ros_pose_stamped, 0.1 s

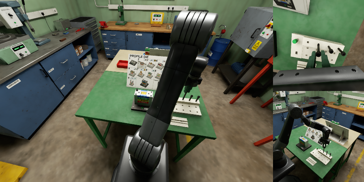R 513 -251 1004, 0 -1 -100, 31 -95 0, 15. Base. Camera -87 14 1538, 70 13 -70, 18 -98 0
pose: {position: {x: 0.5131, y: -0.2509, z: 1.0043}, orientation: {x: 0.987, y: 0.158, z: -0.002, w: 0.003}}
gripper: {position: 0.0152}
base: {forward: 0.0000, left: 0.0000, turn_left: 0.000}

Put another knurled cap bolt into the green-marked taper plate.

pose: {position: {x: 0.5128, y: -0.2390, z: 1.0619}, orientation: {x: 0.976, y: 0.219, z: -0.002, w: 0.003}}
gripper: {position: 0.0000}
